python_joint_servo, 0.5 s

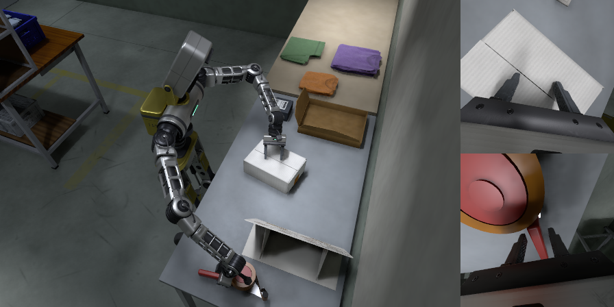R joints 70 60 -101 44 98 -82 -17, 373 -569 43, -35 0 -94, 1 -100 -1, 44. L joints 80 35 -99 91 95 -50 -31, 480 55 120, 8 -47 -88, -99 -14 -1, 69. Torso joints 471. Base. Camera 582 -974 1411, -19 60 -77, 96 26 -4
right.servo_j([1.223, 1.047, -1.770, 0.771, 1.716, -1.439, -0.298])
right.gripper.move(0.044)
left.servo_j([1.395, 0.619, -1.728, 1.597, 1.666, -0.866, -0.542])
left.gripper.move(0.069)
torso.move(0.471)
base.move(0.000, 0.000, 0.000)

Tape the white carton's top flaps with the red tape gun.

right.servo_j([1.158, 0.990, -1.755, 0.677, 1.733, -1.393, -0.334])
right.gripper.move(0.000)
left.servo_j([1.386, 0.612, -1.738, 1.592, 1.661, -0.867, -0.540])
left.gripper.move(0.070)
